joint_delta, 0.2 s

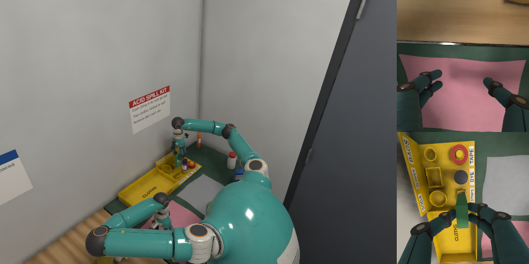R joints 103 62 -61 86 -86 102 48, 560 -220 180, 0 0 -100, -100 2 0, 15, tips 0 -18 145, 12 15 146, -12 15 146. L joints 104 70 -85 140 -93 77 92, 323 159 54, -2 1 -100, 100 -2 -2, 76, tips 0 47 145, 12 -46 146, -12 -46 146. Torso joints 419. Base. Camera -213 652 1117, 49 -68 -55, -80 -60 3

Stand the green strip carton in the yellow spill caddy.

R467484488503474463499485t500508497i500494498m500493498 L500500500500500500500501t500500500i500501500m500501500 B500500500
